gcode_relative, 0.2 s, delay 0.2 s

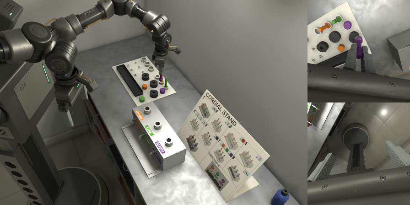R 380 -140 510, 0 0 -100, 0 -100 0, 110. L 544 462 210, 0 0 -100, 1 -100 0, 11. Base. Camera 752 -681 1171, -15 68 -72, 98 21 0

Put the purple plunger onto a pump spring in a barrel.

T2 G91 G1 X14.6 Y-46.5 Z5.4 A0.1 B0.1 C-1.2 S0.1
